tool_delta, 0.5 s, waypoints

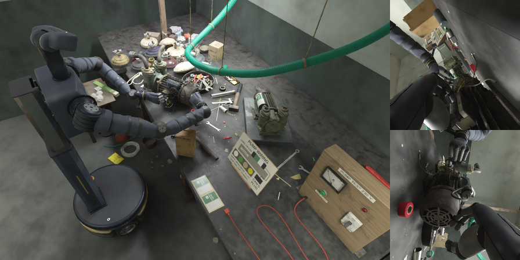R 24 1038 1234, 34 45 82, -84 -24 48, 26, tips 15 26 125, 24 67 125, 6 67 126, -10 41 66, -21 39 59. L -202 1075 1308, 81 11 58, -58 0 81, 0, tips 16 -39 106, 19 -51 108, 6 -45 63, -11 -43 56, -22 -42 51. Base. Camera 1932, 0 73 68, 100 0 0

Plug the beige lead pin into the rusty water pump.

R500500500500501500501t500500500i500499500m500500500r500500500l500500500 L504501501500501500500t502498498i501500497m500501505r501502505l501502504 B500500499
